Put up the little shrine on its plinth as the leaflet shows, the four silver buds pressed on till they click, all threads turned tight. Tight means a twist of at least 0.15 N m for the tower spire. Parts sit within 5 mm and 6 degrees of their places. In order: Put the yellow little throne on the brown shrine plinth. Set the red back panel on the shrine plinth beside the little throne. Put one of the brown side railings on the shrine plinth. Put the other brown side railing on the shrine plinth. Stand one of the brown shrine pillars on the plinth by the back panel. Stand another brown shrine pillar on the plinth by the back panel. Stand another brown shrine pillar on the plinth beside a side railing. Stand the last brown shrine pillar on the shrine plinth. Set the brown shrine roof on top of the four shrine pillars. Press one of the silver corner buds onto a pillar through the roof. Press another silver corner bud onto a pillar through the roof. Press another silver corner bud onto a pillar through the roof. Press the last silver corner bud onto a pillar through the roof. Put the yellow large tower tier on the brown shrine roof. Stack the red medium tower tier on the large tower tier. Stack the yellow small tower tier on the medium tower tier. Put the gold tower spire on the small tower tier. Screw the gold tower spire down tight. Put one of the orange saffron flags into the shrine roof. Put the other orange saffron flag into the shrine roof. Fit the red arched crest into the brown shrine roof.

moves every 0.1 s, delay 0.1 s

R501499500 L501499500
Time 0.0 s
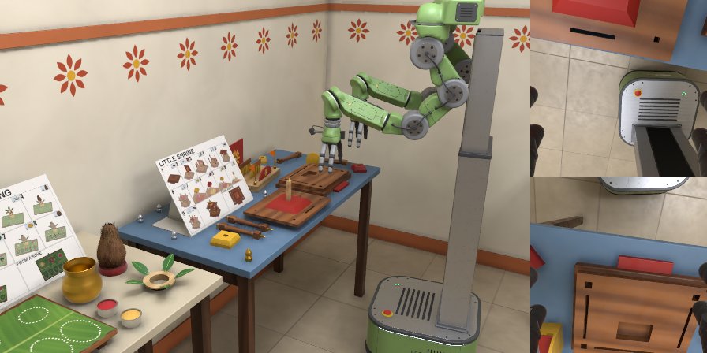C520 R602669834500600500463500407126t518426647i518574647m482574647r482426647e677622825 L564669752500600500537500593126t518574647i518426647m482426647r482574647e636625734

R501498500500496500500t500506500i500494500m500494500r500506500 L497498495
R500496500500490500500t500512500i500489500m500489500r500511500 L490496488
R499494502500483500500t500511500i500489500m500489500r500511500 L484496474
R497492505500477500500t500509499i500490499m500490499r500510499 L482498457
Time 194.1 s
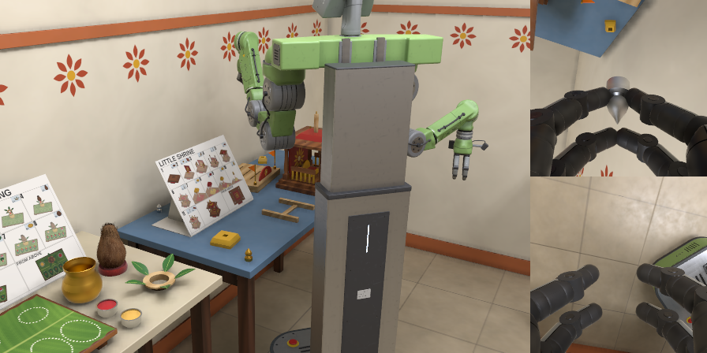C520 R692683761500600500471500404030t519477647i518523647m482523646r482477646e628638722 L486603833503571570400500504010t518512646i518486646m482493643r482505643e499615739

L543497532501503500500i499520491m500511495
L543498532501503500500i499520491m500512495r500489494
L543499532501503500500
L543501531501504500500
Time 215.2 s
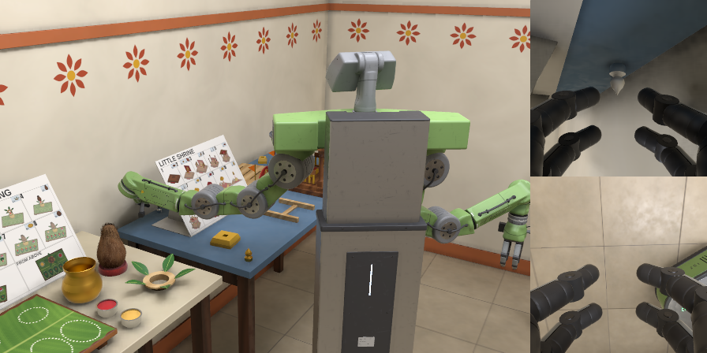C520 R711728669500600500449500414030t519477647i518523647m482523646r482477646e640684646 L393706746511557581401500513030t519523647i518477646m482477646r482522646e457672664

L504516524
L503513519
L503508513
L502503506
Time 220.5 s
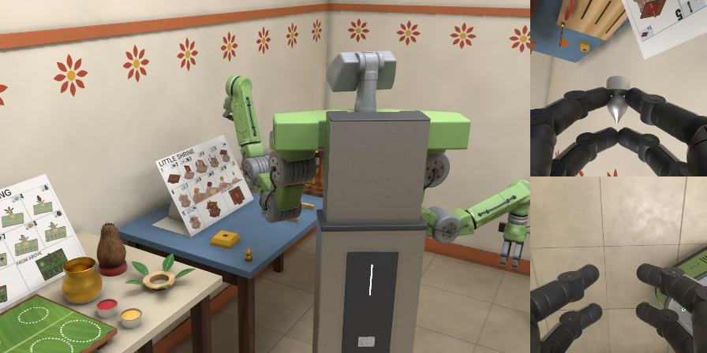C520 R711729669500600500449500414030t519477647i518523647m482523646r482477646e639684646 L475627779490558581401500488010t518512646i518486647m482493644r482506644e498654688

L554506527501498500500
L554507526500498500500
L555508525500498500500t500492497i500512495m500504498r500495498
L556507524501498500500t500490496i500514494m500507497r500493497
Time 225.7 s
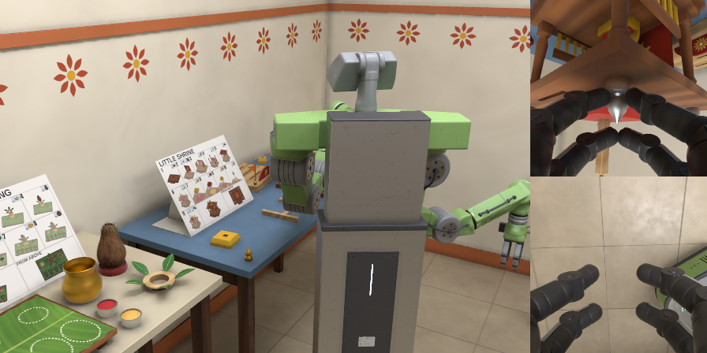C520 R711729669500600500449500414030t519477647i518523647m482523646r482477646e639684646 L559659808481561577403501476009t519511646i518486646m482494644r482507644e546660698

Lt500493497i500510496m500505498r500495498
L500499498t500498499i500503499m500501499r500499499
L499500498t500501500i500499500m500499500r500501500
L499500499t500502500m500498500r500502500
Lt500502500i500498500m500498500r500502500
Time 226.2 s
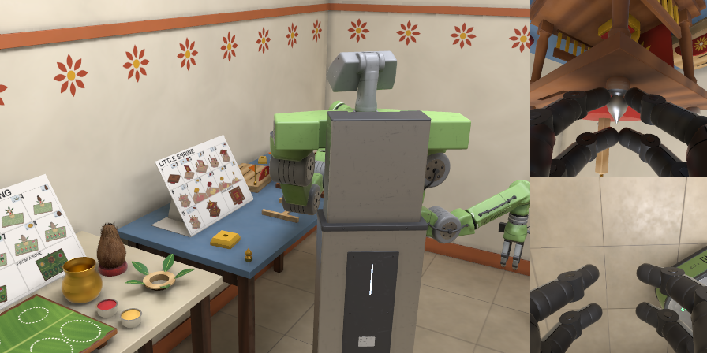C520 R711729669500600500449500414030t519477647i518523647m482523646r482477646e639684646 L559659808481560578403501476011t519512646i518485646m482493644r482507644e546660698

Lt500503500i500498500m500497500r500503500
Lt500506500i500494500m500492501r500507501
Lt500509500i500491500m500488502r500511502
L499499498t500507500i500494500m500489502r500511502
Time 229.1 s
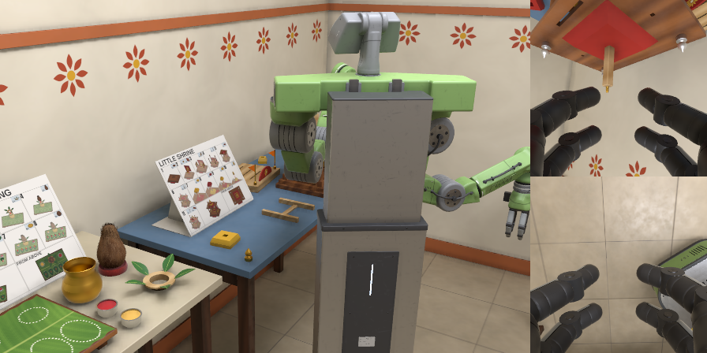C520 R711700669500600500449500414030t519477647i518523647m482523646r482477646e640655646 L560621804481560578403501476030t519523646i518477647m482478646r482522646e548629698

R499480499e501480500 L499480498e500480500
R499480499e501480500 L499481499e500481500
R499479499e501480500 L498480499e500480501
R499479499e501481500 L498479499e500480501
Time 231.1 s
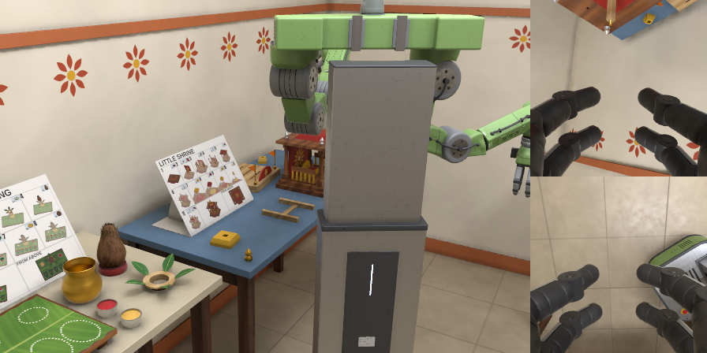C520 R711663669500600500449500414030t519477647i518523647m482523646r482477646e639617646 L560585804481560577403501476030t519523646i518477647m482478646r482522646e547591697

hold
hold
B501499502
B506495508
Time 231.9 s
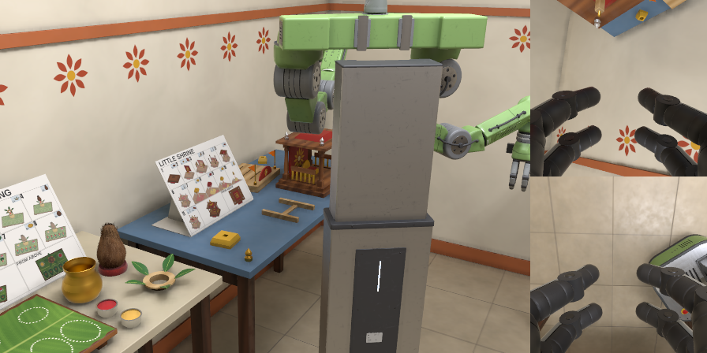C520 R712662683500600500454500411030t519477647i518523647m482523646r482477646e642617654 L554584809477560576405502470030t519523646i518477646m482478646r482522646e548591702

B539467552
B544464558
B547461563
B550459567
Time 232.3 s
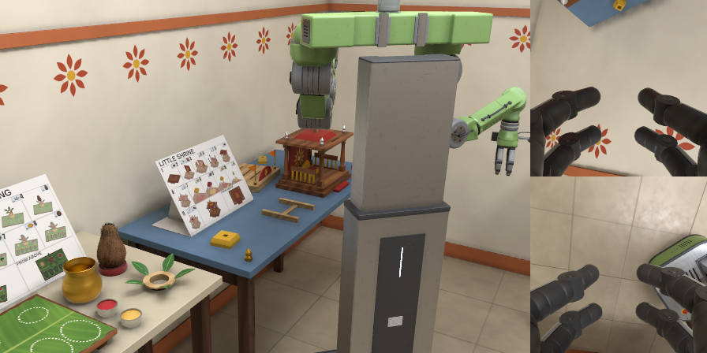C520 R714663725500600500469500405030t519477647i518523647m482523646r482477646e649617683 L537584823464560571411501454030t519523646i518477646m482478646r482522646e548591714

B552457570
B553456570
B553457569
B551459567
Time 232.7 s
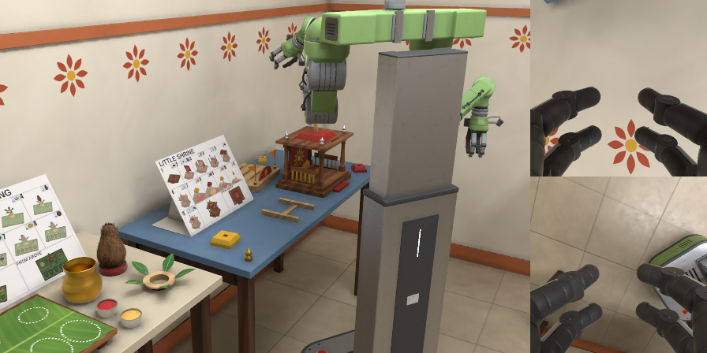C520 R705663777500600500490500400030t519477647i518523647m482523646r482477646e650617721 L512584835450560562423501437030t519523646i518477646m482478646r482522646e545591731

B548460564
B544463559
B539467552
L500497495 B534471546
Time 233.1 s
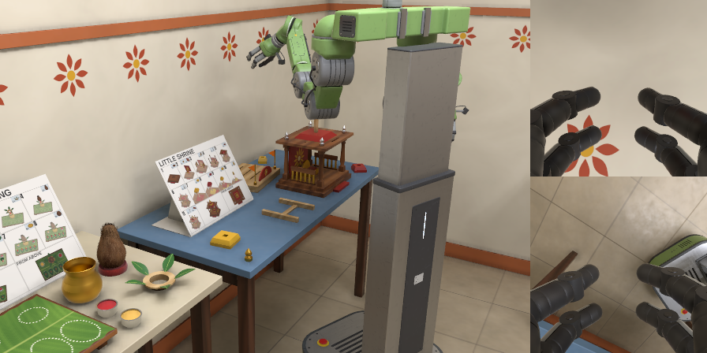C520 R688663821500600499509499400030t519477647i518523647m482523646r482477646e645617756 L487585842439561552436501423030t519523646i518477646m482478646r482522646e540592746

B528476538
B521482529
B514488519
B506494509
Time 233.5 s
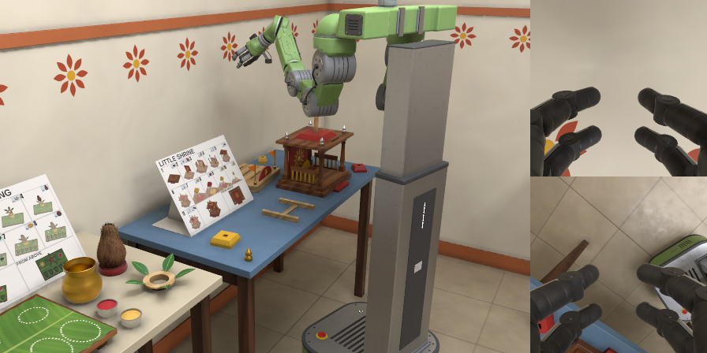C520 R675663844500600499519499402030t519477647i518523647m482523646r482477646e638617777 L472585844434561545444501417030t519523646i518477646m482478646r482522646e535592755

hold
hold
hold
hold
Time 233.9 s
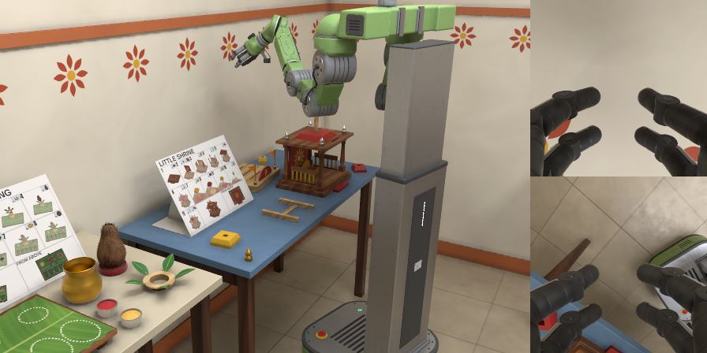C520 R674662845500600500520500402030t519477647i518523647m482523646r482477646e637617780 L472584842434560545445501416030t519523646i518477646m482478646r482522646e534592756

hold
L497507491t500504500i500496500m500495500r500505500
L496513476500499499500t500510500i500490500m500490500r500510500
L493520463498492497500t500515500i500485500m500485500r500515500
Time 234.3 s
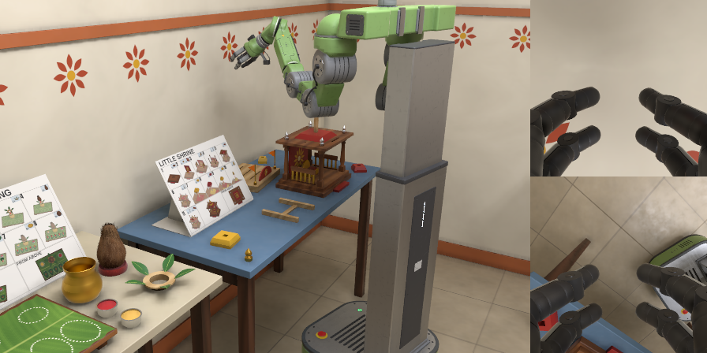C520 R674663846500600499520499402030t519477647i518523647m482523646r482477646e637617780 L471587841434561544445501416033t519525646i518475647m482475646r482525646e534593755

L490527456496485493500t500517500i500482500m500482500r500518500
L489533454496482491500t500517500i500481500m500481500r500519500
L489536453496481491500t500517500i500482500m500482500r500518500
L489537453496482491500
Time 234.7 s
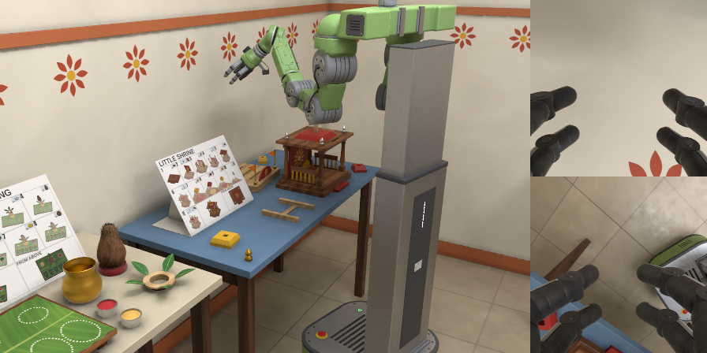C520 R674662845500600500520500402030t519477647i518523647m482523646r482477646e637617780 L467599822433569528464502407075t519546647i518455647m482455646r482545647e534600748

L490537453497482491500
L491537451497483491500
L491537451498484491500
L492537451499484492500
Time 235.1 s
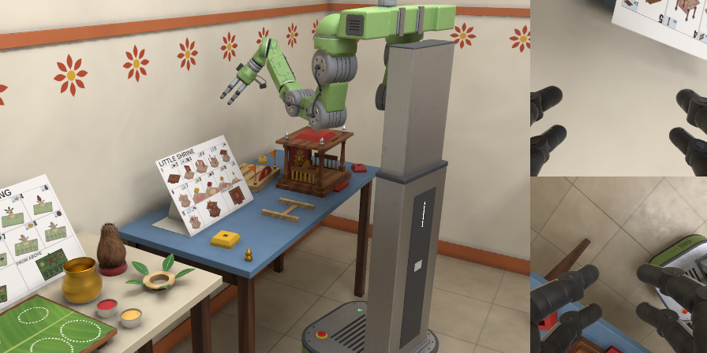C520 R674662845500600500520500402030t519477647i518523647m482523646r482477646e637617780 L464616801438578509488502401092t519554647i518446647m482446646r482554647e533606739

L492538450499485492500
L493537451499485492500
L494538451500485492500
L495537451500486492500
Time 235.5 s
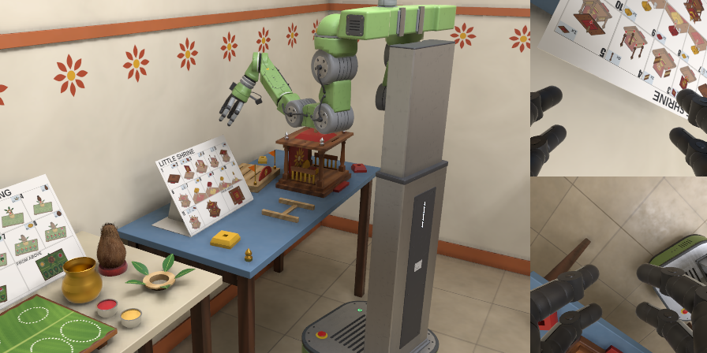C520 R674662845500600500520500402030t519477647i518523647m482523646r482477646e637617780 L461633780447585496511502401093t519554647i518446647m482446646r482554647e534613727

L495537452501486492500
L496537451501486492500
L497537451501486493500
L498537451502486493500
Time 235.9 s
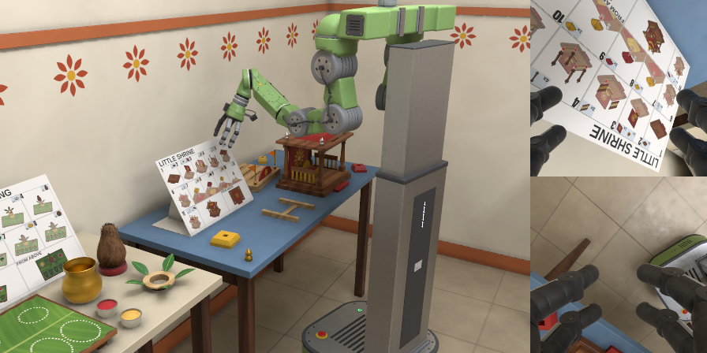C520 R674662845500600500520500402030t519477647i518523647m482523646r482477646e637617780 L460649759459590488531501405093t519554647i518446647m482446646r482554647e535619716

L499537452502486493500
Re500499500 L499538452503486493500e506514481
L500538452503485493500
L501538452504485493500
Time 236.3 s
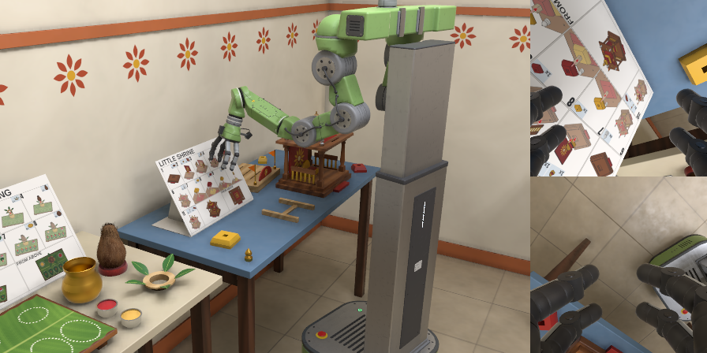C520 R674663845500600500520500402030t519477647i518523647m482523646r482477646e637617780 L460666738472595484551501414093t519555647i518446647m482446646r482554647e539624706

L501537452504485494500
L503539452505484494500
L503539452506483493500
L504539452506482493500
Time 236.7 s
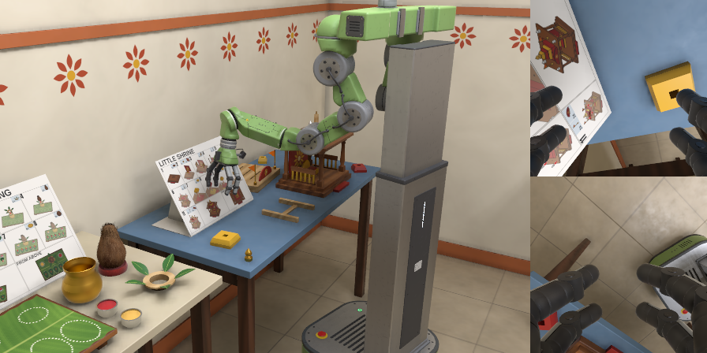C520 R674662845500600500520500402030t519477647i518523647m482523646r482477646e637617780 L461683718485598487570501429093t519555647i518446647m482446646r482554647e542629699

L504539454507481494500
L505538456509479494500
L506535460509479495500
L505528469506487497500
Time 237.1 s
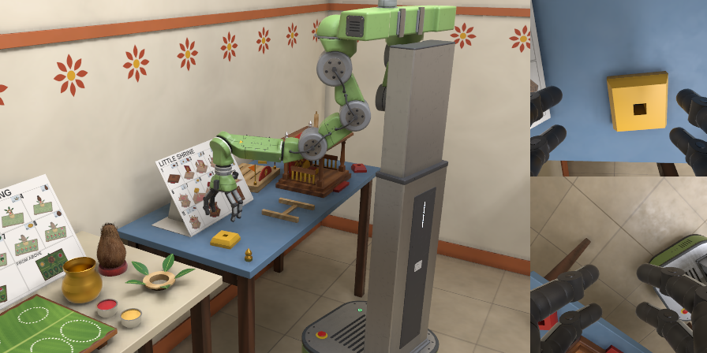C520 R674662845500600500520500402030t519477647i518523647m482523646r482477646e637617780 L464700698498600497588500453093t519555647i518446647m482446646r482554647e541632695

L504521479502495499500
L502511489
hold
hold
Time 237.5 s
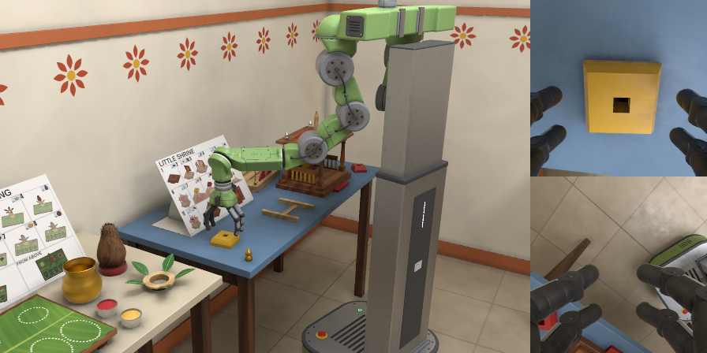C520 R674662845500600500520500402030t519477647i518523647m482523646r482477646e637617780 L465708691501600501592500460093t519555647i518446647m482446646r482554647e541634693

hold
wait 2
L500500500
L501501500
hold
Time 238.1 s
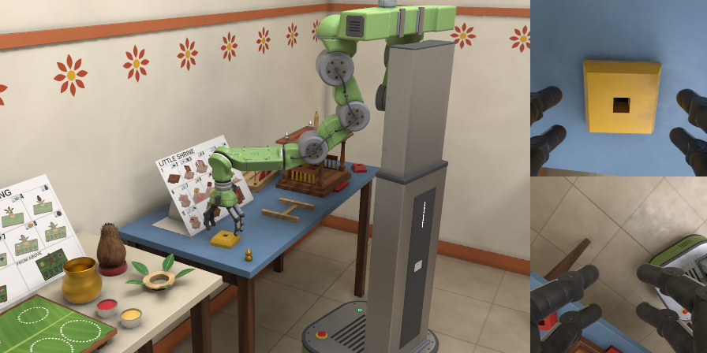C520 R674662845500600500520500402030t519477647i518523647m482523646r482477646e637617780 L465708691500600500592500460093t519555647i518446647m482446646r482554647e541634693

hold
L500499500
hold
L501507499
L501519497
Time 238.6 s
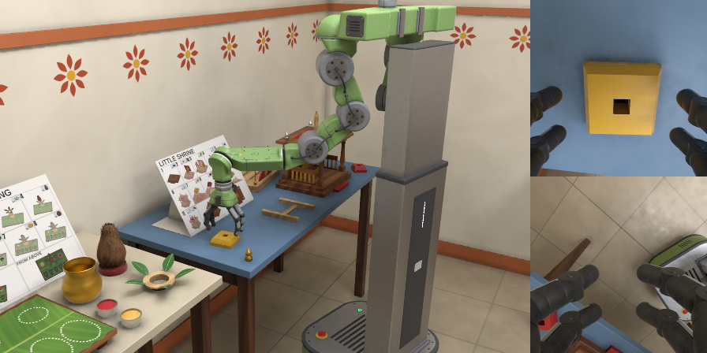C520 R674662845500600500520500402030t519477647i518523647m482523646r482477646e637617780 L465708691500600500592500460093t519555647i518446647m482446646r482554647e541634693

L501524497
L501521498
L501515500500500501500
hold
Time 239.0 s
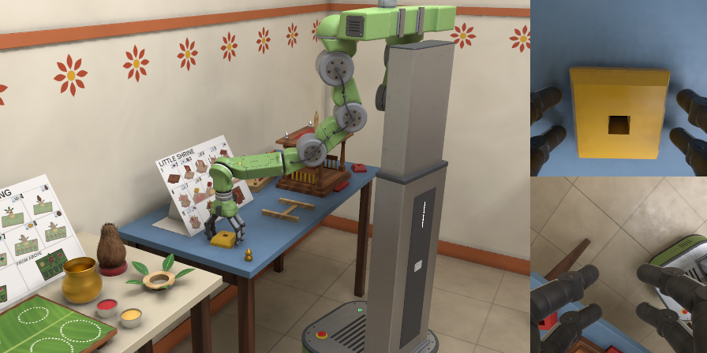C520 R674662845500600500520500402030t519477647i518523647m482523646r482477646e637617780 L466718690501600500592500460093t519555647i518446647m482446646r482554647e540636693

hold
hold
hold
L500500499t500492500i500505500m500506500r500495500
Lt500487500i500511500m500512500r500489500
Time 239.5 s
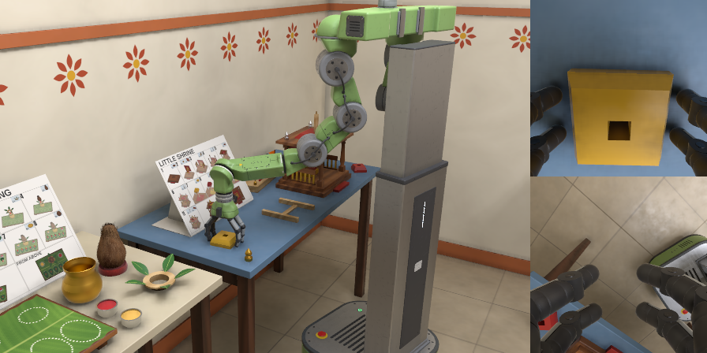C520 R674662845500600500520500402030t519477647i518523647m482523646r482477646e637617780 L466719691500600500592500460093t519555647i518446647m482446646r482554647e540637693

Li500511500r500489500
Lt500499500i500504500m500505500r500495500
Lt500494500i500512500m500513500r500489500
Lt500487499i500521498m500522498r500480498
L500495501t500485499i500522498m500522498r500478498
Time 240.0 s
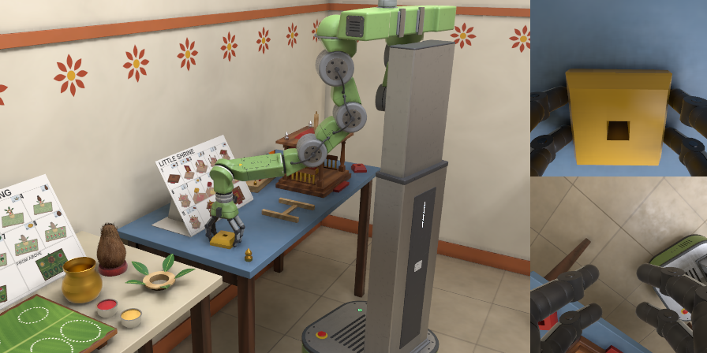C520 R674662845500600500520500402030t519477647i518523647m482523646r482477646e637617780 L466719691500600500592500460077t519546647i518453647m482454646r482546647e540637693

L499488504i500520498
L498479514
L498473527
L498468538500501500500
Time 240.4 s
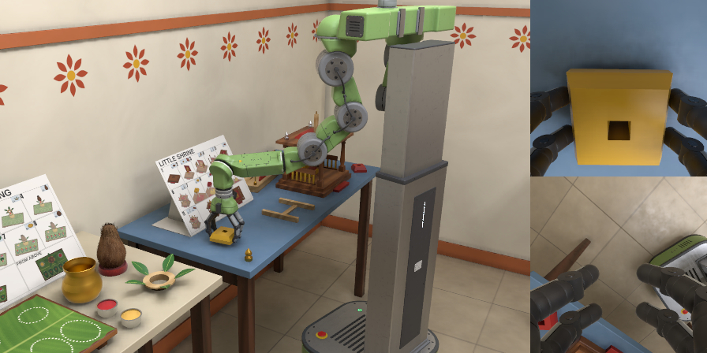C520 R674662845500600500520500402030t519477647i518523647m482523646r482477646e637617780 L465714694500600500592500460075t519545647i518455647m482455647r482546647e541636693

L500465545500503500500
L504463547500507499500
L507463547501513499500
L510463547501516499500
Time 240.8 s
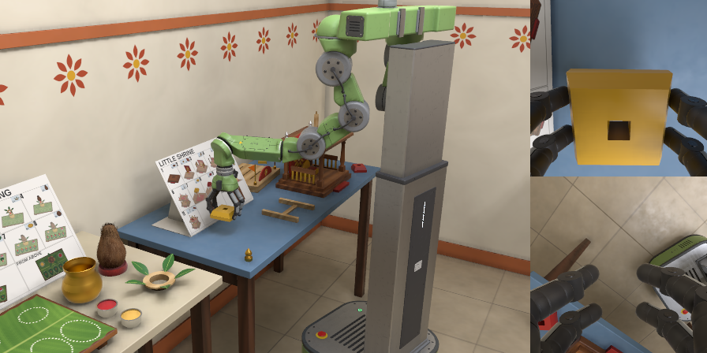C520 R674662845500600500520500402030t519477647i518523647m482523646r482477646e637617780 L465699712499600499590500455075t519545647i518455647m482455647r482546647e540631697

L512463548501516499500
L515464547500515499500e497489511
L518465546500515499500e497490512
L519465546501514499500
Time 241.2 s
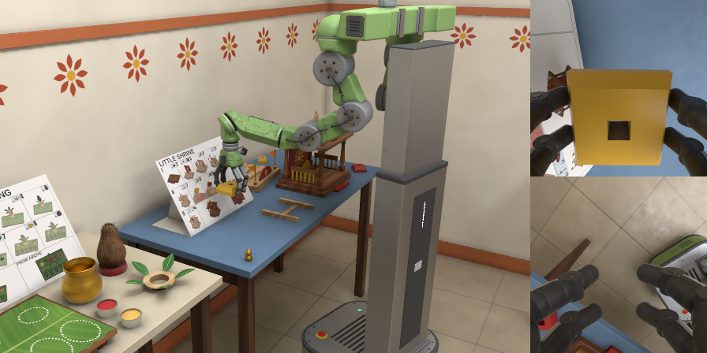C520 R674662845500600500520500402030t519477647i518523647m482523646r482477646e637617780 L470684733499600499577500436075t519545647i518455647m482455647r482546647e540626701

L521466546501514499500
L524467544501514499500
L526467544501514499500
L528468544500514499500
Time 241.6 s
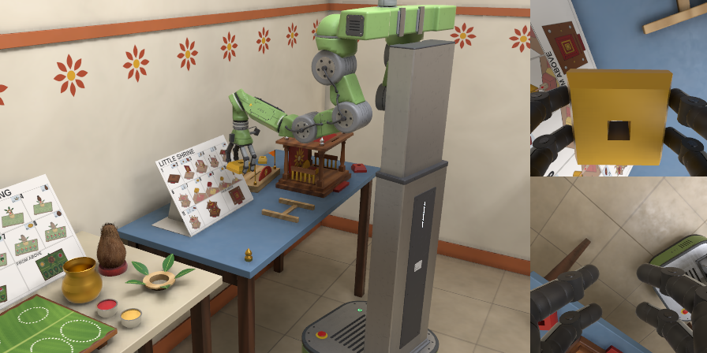C520 R674662845500600500520500402030t519477647i518523647m482523646r482477646e637617780 L479669753499600500562500421075t519545647i518455647m482455647r482546647e539620707

L529469544500513499500e497486522
L530470544500513499500e498488523
L532471543501513499500
L534472542501513499500
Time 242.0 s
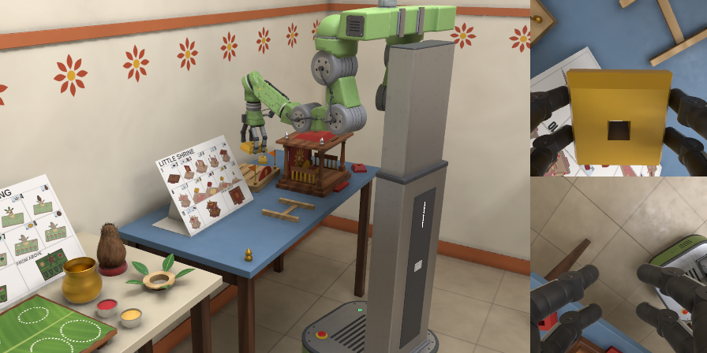C520 R674662845500600500520500402030t519477647i518523647m482523646r482477646e637617780 L491656773500600499545499411075t519545647i518455647m482455647r482546647e538613716

L535474542501513499500
L536475542501513500500
L537476541501514500500
L538478540500514500500
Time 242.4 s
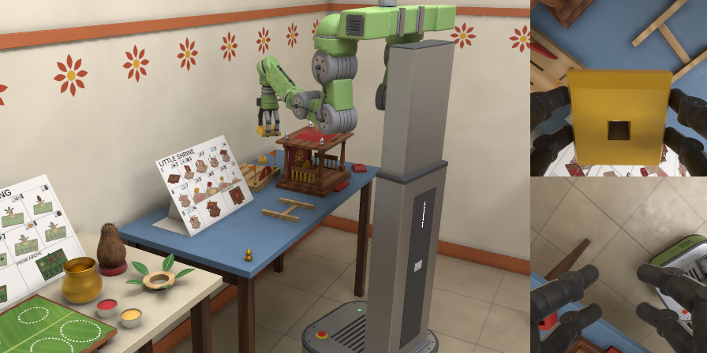C520 R674662845500600500520500402030t519477647i518523647m482523646r482477646e637617780 L506645792500600500526500403075t519545647i518455647m482455647r482546647e540604726

L539479540500514499500
L540481540501514499500
L541483540502514499500
L541485540501515500500e513487533
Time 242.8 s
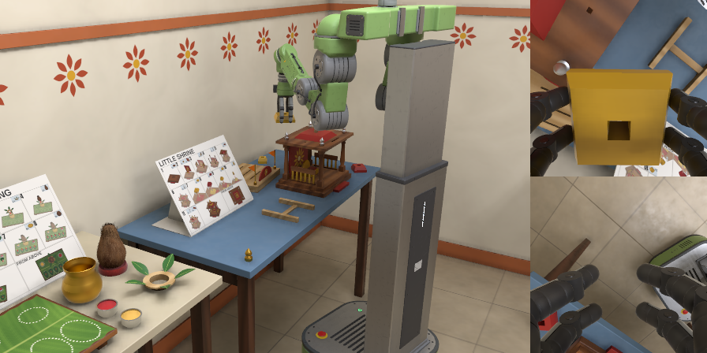C520 R674662845500600500520500402030t519477647i518523647m482523646r482477646e637617780 L523636811500600499505499400075t519545647i518455647m482455647r482546647e543595740

Re500500501 L542486539501517500500e515489536
L543488539501519500500
L543491539502520500500
R500499498 L540495536502522499500
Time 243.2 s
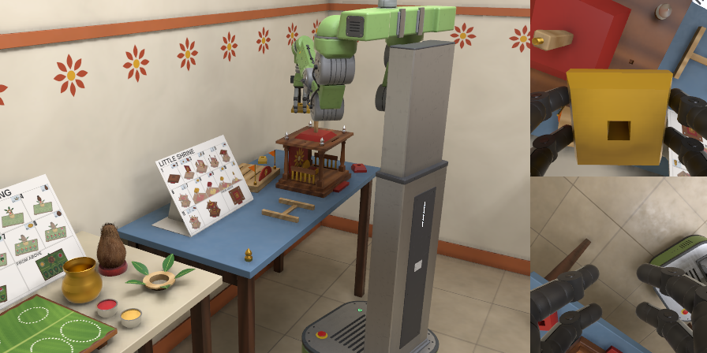C520 R674662845500600500520500402030t519477647i518523647m482523646r482477646e637617780 L541630829500600498480498402075t519545647i518455647m482455647r482546647e549588756

L532499529502523499500
L521505518502517500500
L510513508502508500500
L502514501
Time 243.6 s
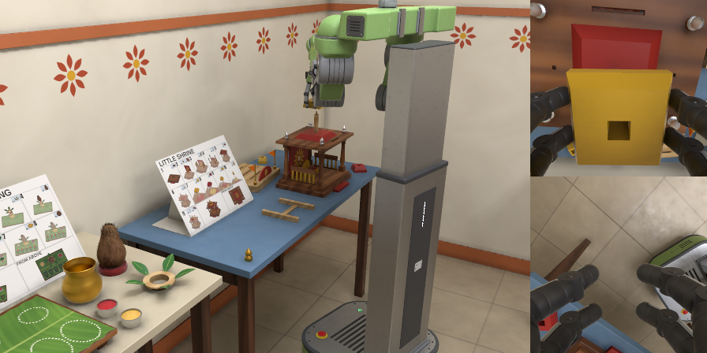C520 R674662845500600500520500402030t519477647i518523647m482523646r482477646e637617780 L555630842500600499451499413075t519545647i518455647m482455647r482546647e556584767

L499507499
hold
L500499498
hold
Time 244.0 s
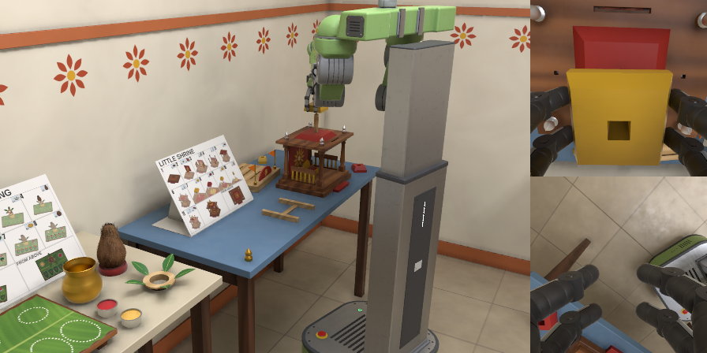C520 R674662845500600500520500402030t519477647i518523647m482523646r482477646e637617780 L556634843500600500450500414075t519545647i518455647m482455647r482546647e556587767

hold
hold
hold
L499499497
hold
